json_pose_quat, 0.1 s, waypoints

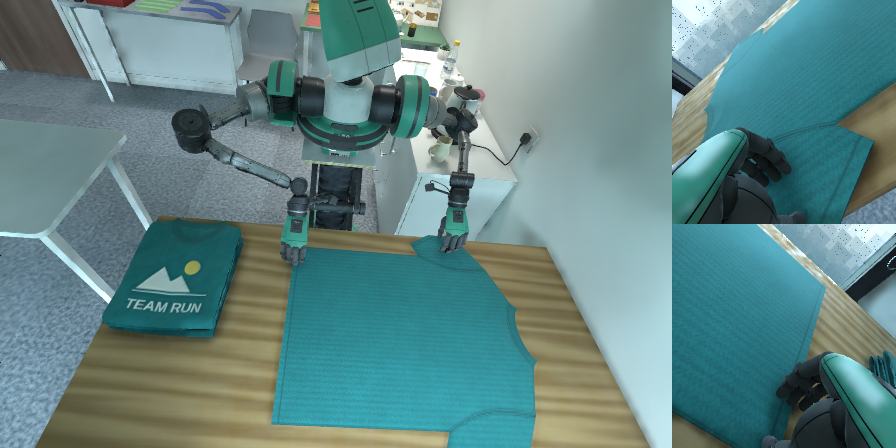R 443 -111 22, 0 0 -100, 100 0 0, 40, tips 15 19 124, 21 74 125, 4 74 125, -12 75 122, -28 77 109. L 353 371 24, 0 0 -100, -100 0 0, 40, tips 15 -19 125, 21 -74 125, 4 -75 125, -12 -75 122, -28 -77 109. Base. Camera 992 -67 829, -64 6 -76, -2 99 10
{"right": {"position": [0.443, -0.111, 0.022], "rotation": [0.000, 0.707, 0.707, -0.002], "gripper": 0.040, "thumb": [0.015, 0.019, 0.124], "index": [0.021, 0.074, 0.125], "middle": [0.004, 0.074, 0.125], "ring": [-0.012, 0.075, 0.122], "little": [-0.028, 0.077, 0.109]}, "left": {"position": [0.353, 0.371, 0.024], "rotation": [0.000, 0.707, -0.707, 0.000], "gripper": 0.040, "thumb": [0.015, -0.019, 0.125], "index": [0.021, -0.074, 0.125], "middle": [0.004, -0.075, 0.125], "ring": [-0.012, -0.075, 0.122], "little": [-0.028, -0.077, 0.109]}, "base": [0.000, 0.000, 0.000]}

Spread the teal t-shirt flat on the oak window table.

{"right": {"position": [0.444, -0.111, 0.009], "rotation": [-0.001, 0.710, 0.704, -0.001], "thumb": [0.015, 0.019, 0.125], "middle": [0.004, 0.073, 0.125]}, "left": {"position": [0.355, 0.371, 0.012], "middle": [0.004, -0.074, 0.125]}}
